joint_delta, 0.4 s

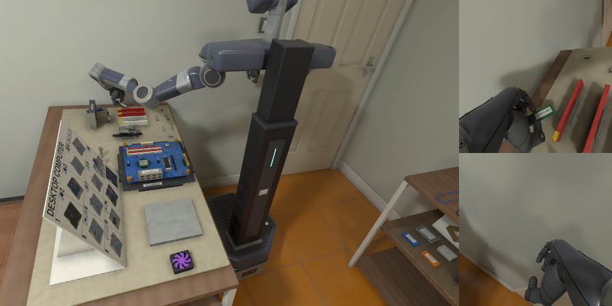R joints 64 95 -89 129 59 -74 72, 416 -190 182, 0 0 -100, 100 0 0, 17, tips 17 24 106, 17 70 108, 7 43 74, -10 40 66, -21 39 59. L joints 63 65 -49 36 79 -81 -75, 514 541 47, -2 -3 -100, -82 58 0, 9, tips 18 -30 106, 18 -63 108, 7 -45 65, -10 -41 58, -22 -41 52. Torso joints 540. Base. Camera -944 677 797, 70 -41 -58, -42 -90 14

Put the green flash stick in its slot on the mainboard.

R501499499501499500500499t500500500i499501500m500500500r500500500l500501500 L555450461674488498604491t500497498i501505498m500500500r500501501l500500500
